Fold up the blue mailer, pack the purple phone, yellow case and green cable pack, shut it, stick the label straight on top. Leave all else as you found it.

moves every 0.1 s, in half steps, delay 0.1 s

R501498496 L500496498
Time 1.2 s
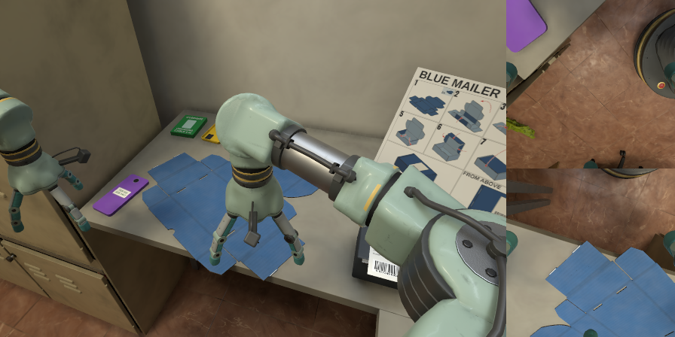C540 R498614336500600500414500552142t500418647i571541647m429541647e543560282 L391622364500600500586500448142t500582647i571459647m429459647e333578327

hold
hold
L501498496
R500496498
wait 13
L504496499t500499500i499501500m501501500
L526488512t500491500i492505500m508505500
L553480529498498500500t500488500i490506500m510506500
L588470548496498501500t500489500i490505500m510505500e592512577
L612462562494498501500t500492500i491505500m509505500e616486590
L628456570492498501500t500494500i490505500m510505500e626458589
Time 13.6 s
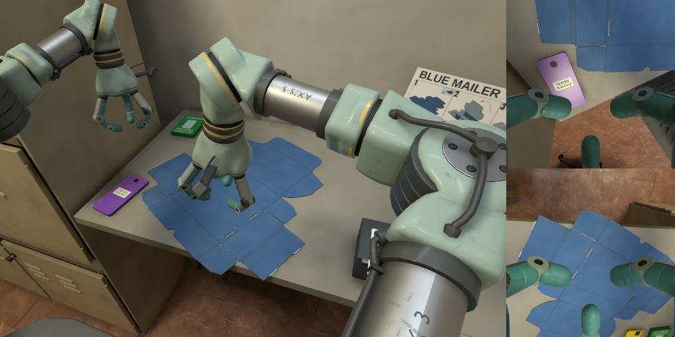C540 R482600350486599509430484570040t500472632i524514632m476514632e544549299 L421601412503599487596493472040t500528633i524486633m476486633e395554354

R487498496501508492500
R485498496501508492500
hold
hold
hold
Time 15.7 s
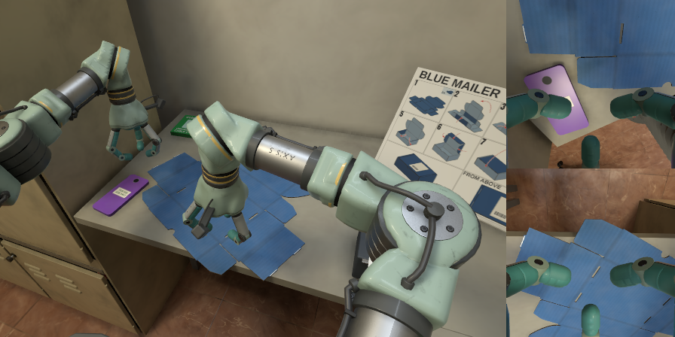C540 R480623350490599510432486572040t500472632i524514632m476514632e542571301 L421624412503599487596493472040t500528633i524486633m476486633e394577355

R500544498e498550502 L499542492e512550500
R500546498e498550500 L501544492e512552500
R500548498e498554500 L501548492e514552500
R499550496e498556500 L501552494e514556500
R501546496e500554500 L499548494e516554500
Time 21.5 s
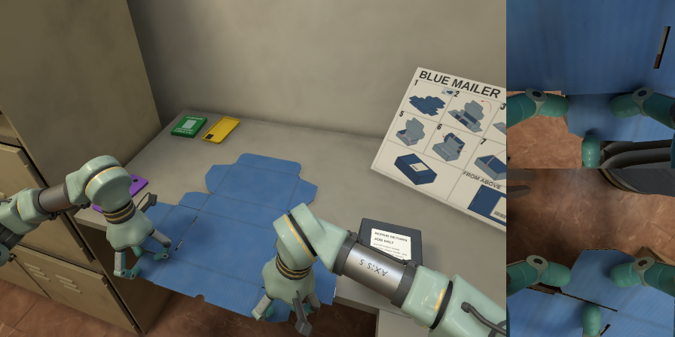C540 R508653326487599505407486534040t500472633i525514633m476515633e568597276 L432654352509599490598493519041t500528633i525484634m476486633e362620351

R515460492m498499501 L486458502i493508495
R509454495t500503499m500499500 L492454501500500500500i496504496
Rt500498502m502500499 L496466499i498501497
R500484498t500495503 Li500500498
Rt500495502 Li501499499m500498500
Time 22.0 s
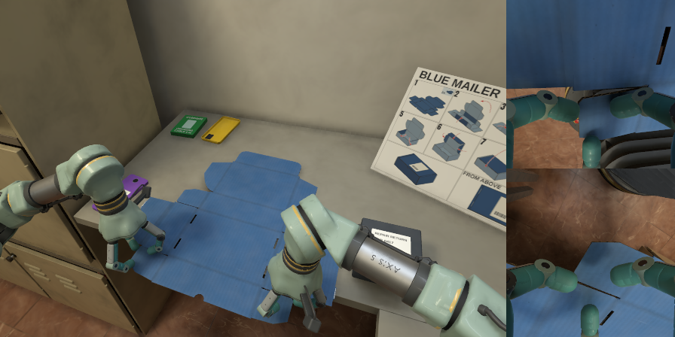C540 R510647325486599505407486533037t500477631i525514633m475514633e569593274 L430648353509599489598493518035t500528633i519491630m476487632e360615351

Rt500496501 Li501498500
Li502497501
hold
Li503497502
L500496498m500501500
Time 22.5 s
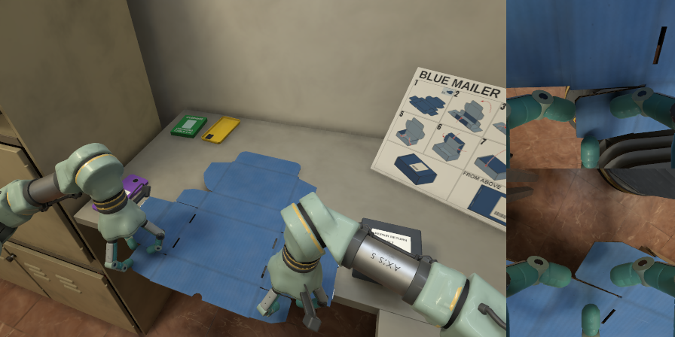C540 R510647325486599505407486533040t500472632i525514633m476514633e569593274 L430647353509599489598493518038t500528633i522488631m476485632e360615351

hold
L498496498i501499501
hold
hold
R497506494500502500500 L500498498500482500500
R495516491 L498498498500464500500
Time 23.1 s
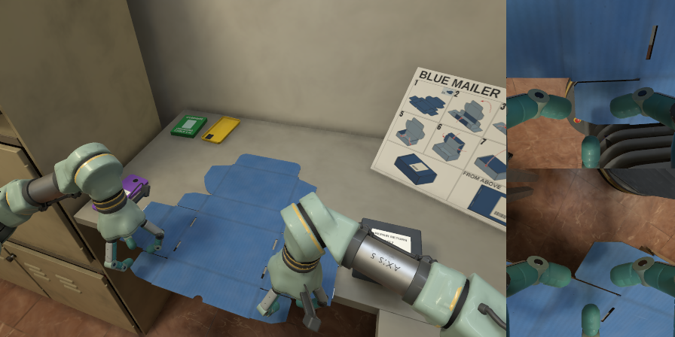C540 R510647325487599505407486534040t500472632i525514633m476514633e569593274 L430647353509599490598493520040t500528633i524486632m476486632e360615351

R493524491 L496498499500440500500
R493526495 L494500499500426500500e491514495
R494522499 L496514499500432500500
R494518501 L500528498500450500500
R490512501 L506534497500472500500
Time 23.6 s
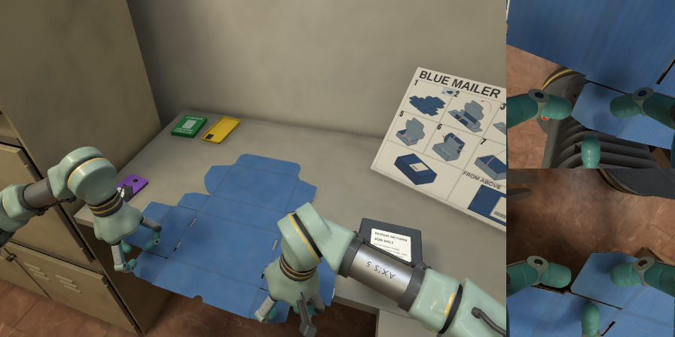C540 R509652325487599505407486534040t500472632i525514633m476514633e569596274 L429648353513599494582493557040t500528633i524486632m476486632e358618350

R486508502 L509530495
R484502504 L517520491
R484500504 L523508491
R490500503 L521502493
R499500504m499501501 L516498496
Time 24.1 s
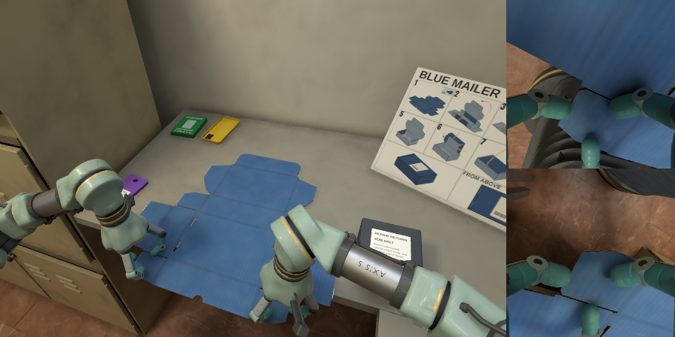C540 R506654326487599505407486534040t500471633i525514633m477513632e568597277 L432654352513599495576493564041t500528633i525485633m476486632e360623350

R503498504t500502500e500494500 L510498497500498500500
R505498503500498500500 L508498497t500498499i499501499m502501499
R504498501t500503499m498502502 Lt500496498i495503498m505503498
R504498499t500504499 L502498500
R510494497m497501502 L492494501
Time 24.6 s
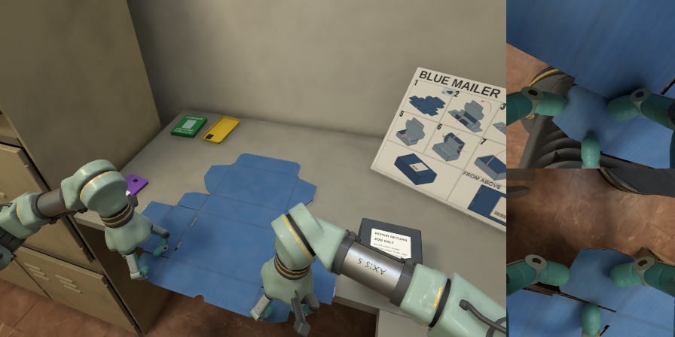C540 R507654326487599505407486534040t500470633i525514633m477514632e567596277 L434654352513599495576493565038t500524631i528483634m479488631e362623351

R517488493 L482486505t500504501i496503498m496498502
R519470491t500503499 L481468505t500504502i496503498
R515454492t500500499m499500500 L486454502
R507458495t500499500m501500499 L492458501i500500501
Li501500501
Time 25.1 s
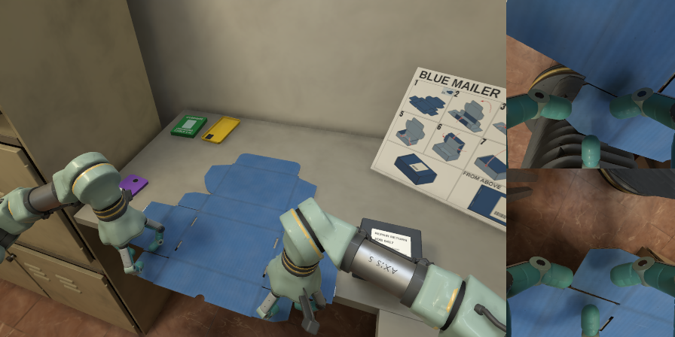C540 R510648325486599505407486534040t500473632i525514633m475514633e569593274 L431648353513599495576493565039t500528633i524486632m476486633e360618350

R500492498
Rt500499500
hold
hold
R490496499506496497500 L520492509500494502500t500506502i507496504m493496504
R478494501511492494500 L542488522501486504500t500510509i510493512m490494512e543478516
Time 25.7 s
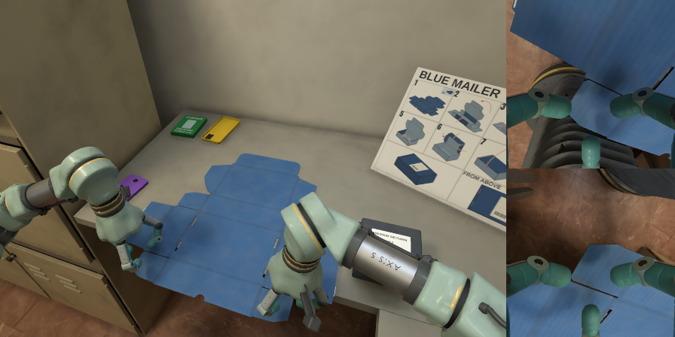C540 R510647325487599505407486534041t500472632i525514633m475515633e569592274 L431647353513599495576493565040t500528633i525486633m475486633e360618351

R464490501517486489500 L572482538501476506500t500516513i514491513m486492513e574466523
R456488502520484487500 L590480549501468508500e597450526
R446486502524480482500 L604476557501464510500m495497503
R437488501525478480500 L606476561501462510500t500502501
R432484502527476478500 L608472561501462510500
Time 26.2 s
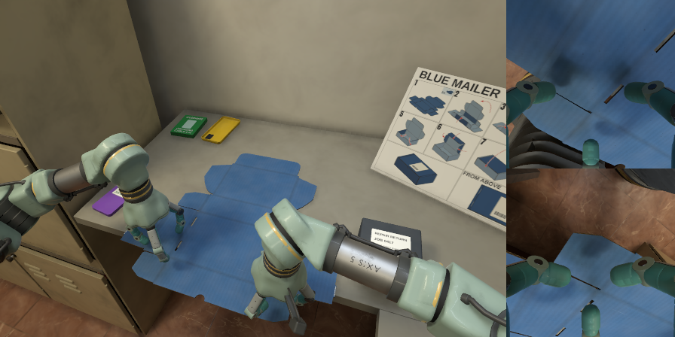C540 R502646326494598517403491522041t500472632i525514633m475515633e563589280 L447644362508600497562498578075t500545647i540477647m460478646e380608355

R430482502529476476500 L608472561503462510500t500501500e627440499
R429484500528476474500 L608476561503462510500e632446491
R429486498526476474500 L604482559505464509500
R429486498524476472500 L579512545503472506500
R429486500524476472500 L548542527503482504500
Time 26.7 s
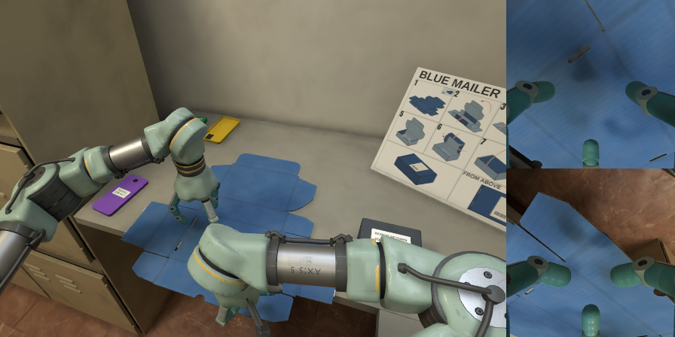C540 R489643328506594534400505506041t500472632i525514633m475515633e553581289 L468640374502600499541501591076t500546647i540477647m460477646e402599354

R429486500524478470500 L520556511
R431492500522478472500 L505550503
R445506498517484477500 L500538498
R465522497510490486500 L500532498
R484530498505496493500 L500532498
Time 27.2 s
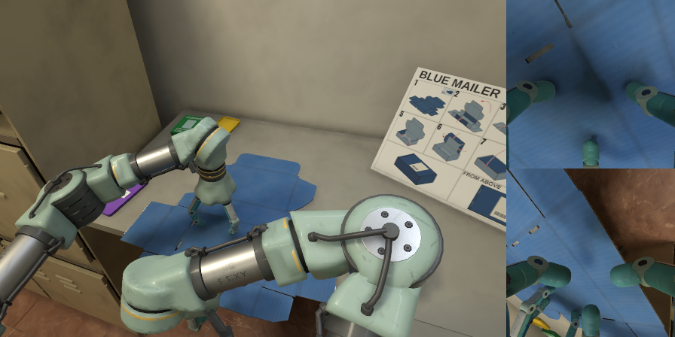C540 R475642328518584551404526492041t500472632i525514633m475515633e529571301 L474650378500600499534501594076t500546647i540477647m460477646e409604354

R496528499 L500536498
R500518500 L500538498
L500538500500500500500i499500501
Lm499499502
hold
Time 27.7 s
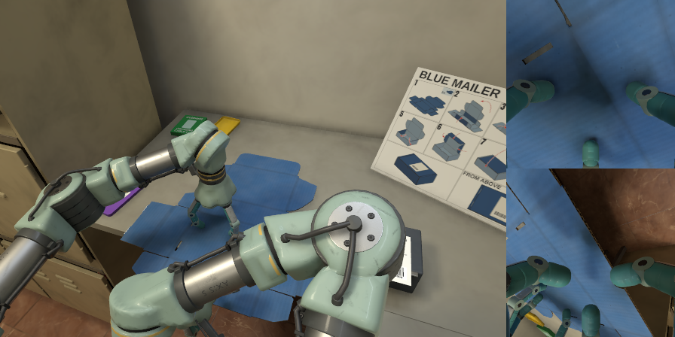C540 R473646328519583553404528491041t500472632i525514633m475515633e527573304 L474650378500600500533500594076t500546646i541477645m461477645e410605354

hold
Li498501502
Lt500501500m499500503
R503500504 Li498501503
Li497501503m498500503
R503500504
R502500502 Lm497499503
hold
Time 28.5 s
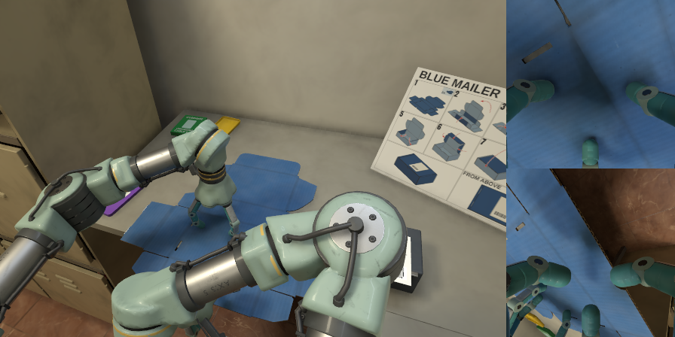C540 R474646329519583553404528491041t500472632i525514633m475515633e528573303 L474650378500600499533501594076t500546646i541477646m461477646e410605353

Li496501503
hold
R500506502502498500500 Lm496498502
R502524502506498497500e487506508
R502540502512498496500
R502548502514500496500 Li496500502m496498502
R501542508512500496500
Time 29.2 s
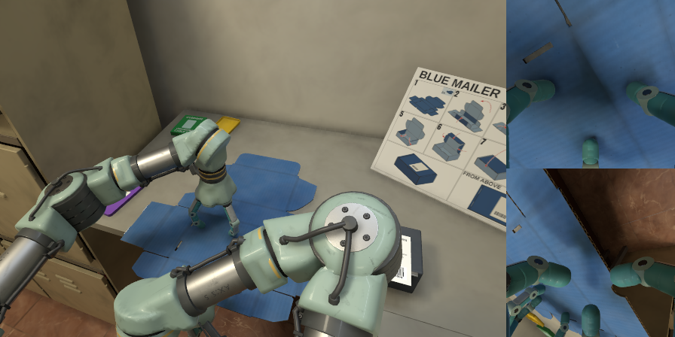C540 R474650329520580556405530491041t500472632i525514633m475515633e525575306 L474650378500600499534501594076t500546646i541477647m461478647e410604353

R507526519 Li495500501m495498501
R511510531
R513500536m501499500
R513492534498500500500 Lm495497502
R510478527490500503500
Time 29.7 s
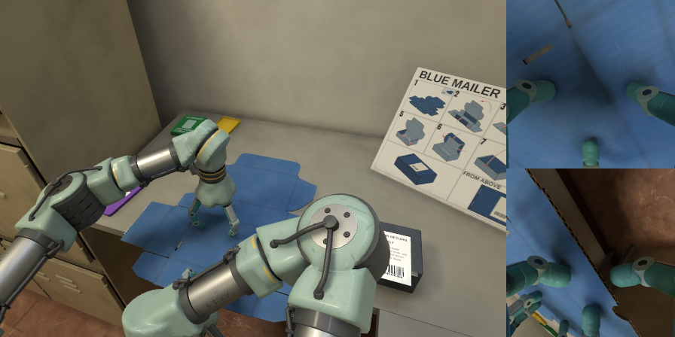C540 R476655334521578559405531493040t500472632i525514633m476514632e526578306 L474650378500600499534501594076t500546646i540477646m460477646e410604353

R509458521485500506500
R507442521479500511500
R512434529482498513500
R517434544488496516500i496498498e553484462 Lt500500501
R523440557496494517500
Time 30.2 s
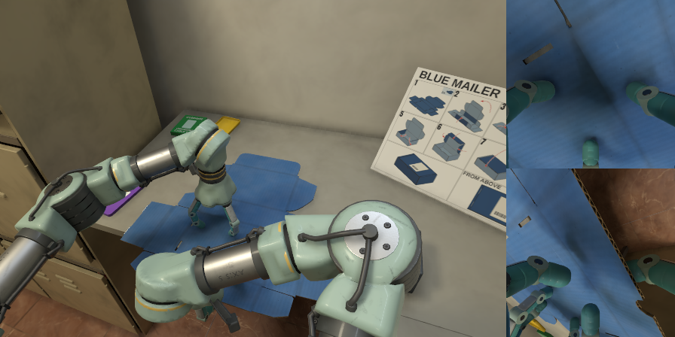C540 R478646338516585550404525489045t500472632i531518635m476514633e536575300 L474650378500600499534501594076t500546646i540477646m460477646e410604353

R527452573503494518500i490495496
R530472578504496516500i488494495 Li495501502
R530492578506498511500i488493496
R524504565507498507500i488494496
R517506544i488493495
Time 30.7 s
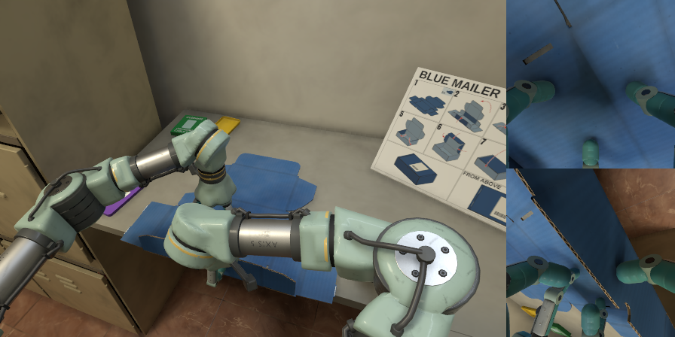C540 R482639352506586551402515486042t500472632i527516633m476514633e544579296 L474650378500600500533500594076t500546647i540477647m460477646e410604353

Ri491495496 Lt500500499
Ri495497498
Ri496497499
hold
Ri497497500
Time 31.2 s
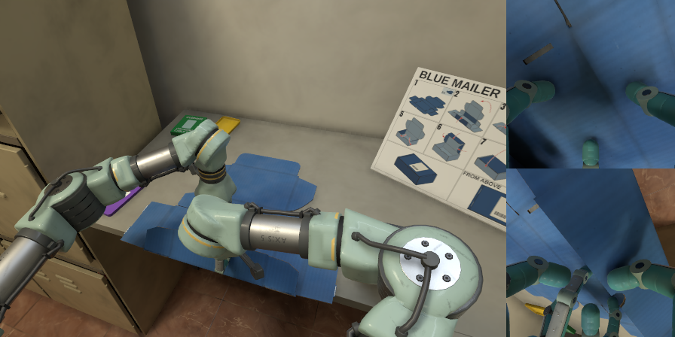C540 R484640355504585553402514486038t500472632i521513631m476514633e544580296 L474650378500600499533501594076t500546646i540477647m460477646e410604353

R504508514502500500500 Lm495496503
R508514525504502499500i498498500
R507500519500500500500i498498500
R500470500492500503500i499498500 Lm494496502
R492442473485500506500 Li495501501
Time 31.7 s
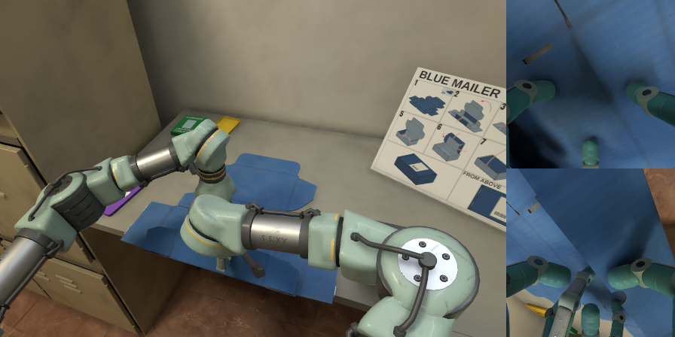C540 R484641357505585553402514486039t500472632i523513631m476514633e544581297 L474650378500600499533501594076t500546646i540477647m461478647e410604353

R488426445477500507500t500498500i498498499m498501500
R515434425477508509500t500494503i500500501m494504503 Lm494496502
R556460413481518509500t500495502i505503503 Li495502501
R597486415489528508500i506504502e579492420
R618502422493532505500e588504408
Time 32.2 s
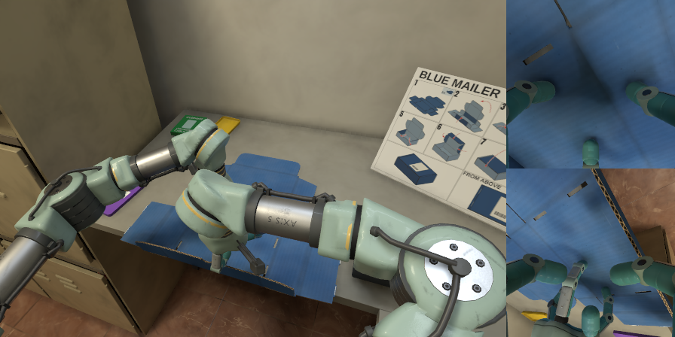C540 R488629344502591541401506490049t500467634i527515635m471517635e552574287 L474650378500600499533501594076t500546646i540477646m460477647e410605353

R619514430495532505500e583514407
R610524437497528505500e574524412 Lm494495502
R582540454498522502500
R550558472 Lm493495502
R526566496498500500500
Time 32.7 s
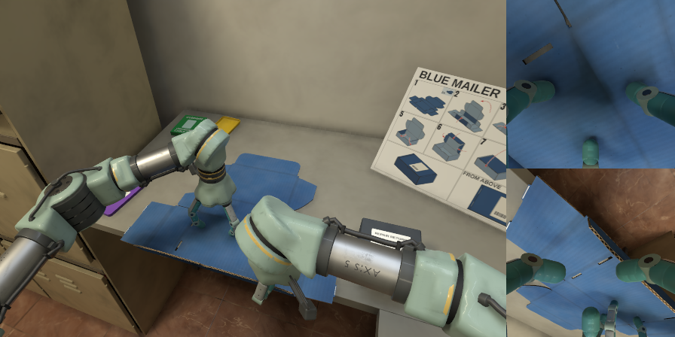C540 R510634331506592538401503510052t500467634i530517635m470517636e566579271 L474650378500600499533501594076t500546646i541477646m461477647e410605353

R516564516498488498500
R514538538500464498500
R508512557499440496500
R500490571501420494500 Li494502502
R489480574505410491500
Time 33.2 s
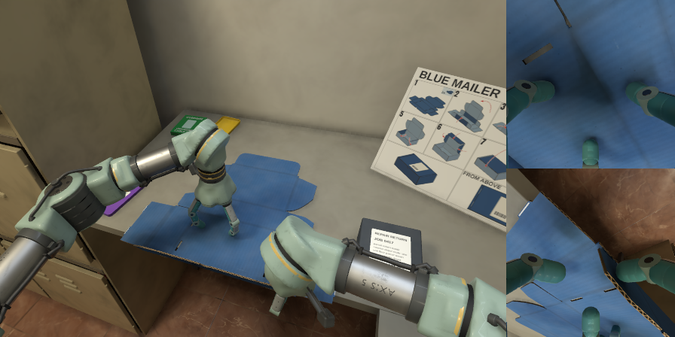C540 R513643336500593538401504489052t500467634i530517635m470517636e568586271 L474650378500600499533501594076t500546646i540477646m461477647e410605353

R472480571507406491500
R455482565509406491500i499500500 Lm492495502
R441484555511406490500
R432486544513406492500e468498545
R425488529517406493500t500499501i498499500 Li494503502
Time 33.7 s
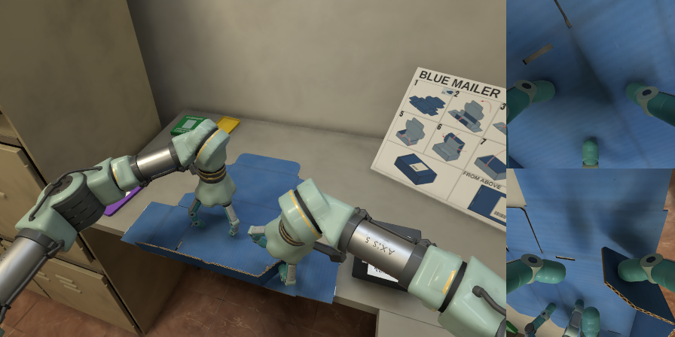C540 R505639350481592535430512430053t500467634i531518636m470517636e564586279 L474650378500600499533501594076t500546646i540477646m460477647e410604353

R421490516520408497500
R421490498532412499500
R423490483545418503500i498499500 Lm492495501
R430492466557424506500
R441496454563430505500i498499499 Li494503501
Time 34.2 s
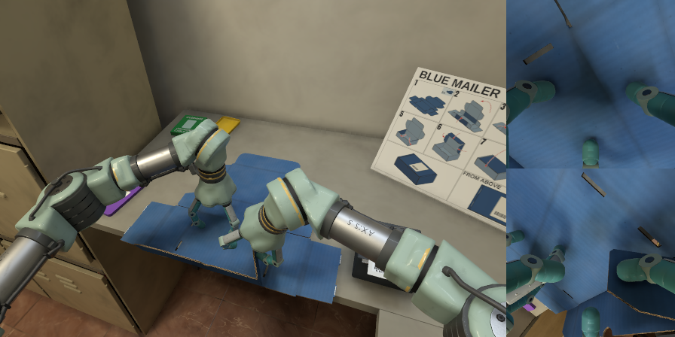C540 R489637351460585535486532406053t500466635i530517636m470517636e563591281 L474650378500600499533501594076t500546646i540477647m460477646e410604353

R452500446563440503500
R460504449559448499500 Lm492494502
R479508479542464500500
R499508518i499501500
R519482544
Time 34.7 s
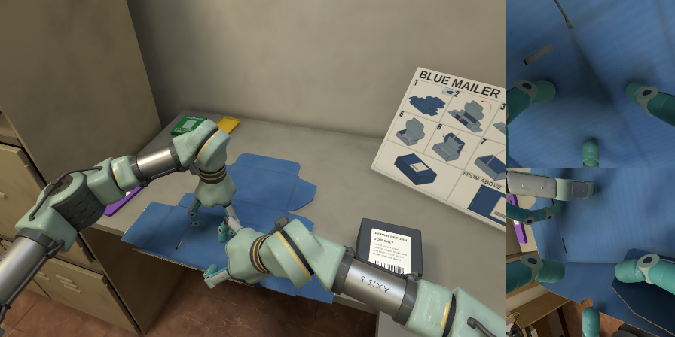C540 R480637343443567547519567428052t500466635i529516635m470517636e570600274 L474650378500600499533501594076t500546646i540477646m460477646e410604353

R529448548500500500500t500501499i498500498m502499497
R548428550491504493500t500505497i497498498m504497497 Li495503502
R566432553480506487500i497498498 Lt500500501
R588458564466510477500i497498499m504498499
R605484567457512470500 Lm492494503
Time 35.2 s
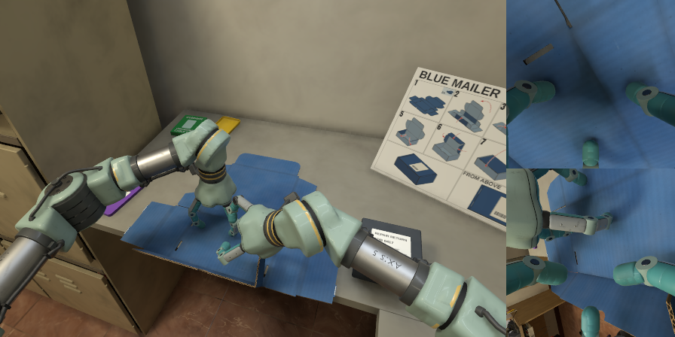C540 R489627353447572544521562425044t500470633i526515633m474515633e567592277 L474650378500600499533501594076t500546646i540477646m460477646e410604353

R615504570450516465500t500501500 Lt500501500
R619512569450518463500t500497501 Li495503501
R617516566452520463500t500502499i493496497m506496497
R612520562456518462500t500502500i500499500m500499500
R599536552463516465500i501500501m499500501
